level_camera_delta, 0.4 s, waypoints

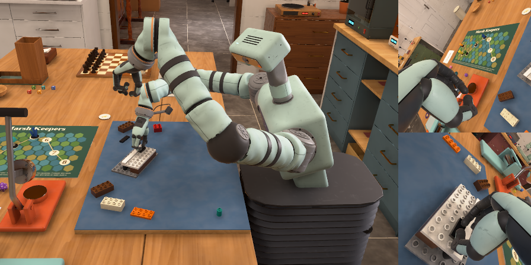R -182 716 1125, 0 100 0, -39 0 -92, 1, tips 15 28 91, 15 48 92, 6 36 62. L -171 407 889, 0 100 0, 91 0 -41, 0, tips 15 -30 90, 15 -48 92, 5 -37 62. Base. Camera 775, 2 50 87, 100 -3 0

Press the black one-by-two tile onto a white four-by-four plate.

R500508500500500500499t501511493i502489494m499500497 L500500500t500500500i500500499m500500500 B500500500
